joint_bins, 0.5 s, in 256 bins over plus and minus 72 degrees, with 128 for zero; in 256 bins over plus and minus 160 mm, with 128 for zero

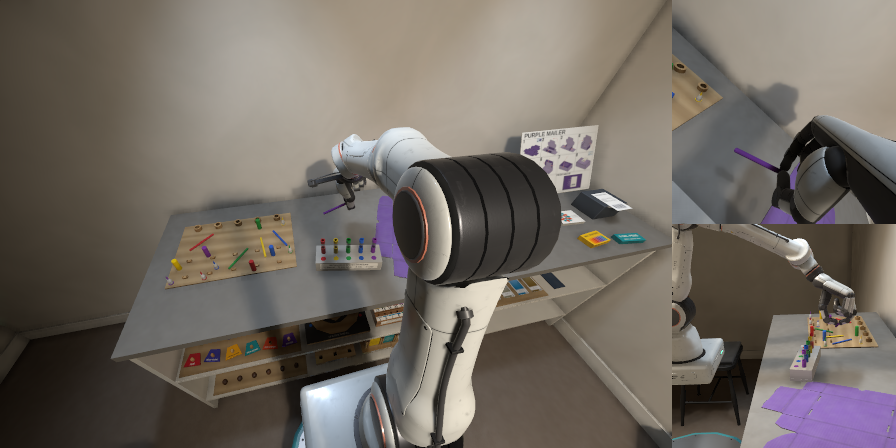R joints 4 7 109 -30 32 5, 663 -69 979, 0 -20 -98, 100 -8 1, 0, tips 25 54 154, 27 77 156, 9 63 92, -14 60 82, -31 59 74. Torso joints 448. Base. Camera 21 136 1519, 70 -17 -69, -24 -97 0

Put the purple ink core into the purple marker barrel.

112 124 135 62 163 165 0 128 128 128 128 128 128 128 128 128 128 128 128 128 128 128 128 128 128 128
